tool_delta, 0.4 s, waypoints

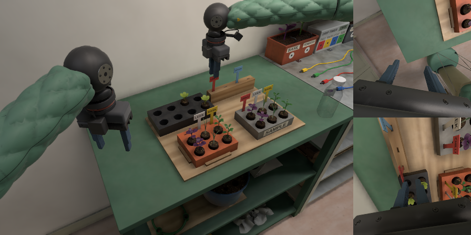R 114 496 816, -1 100 -1, 45 -1 -89, 18. L -180 433 404, 0 100 0, 99 0 -15, 60. Camera 670, -4 66 75, 100 6 0

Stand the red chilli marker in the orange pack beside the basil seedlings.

R519472513501500501500 L500500500500500500500
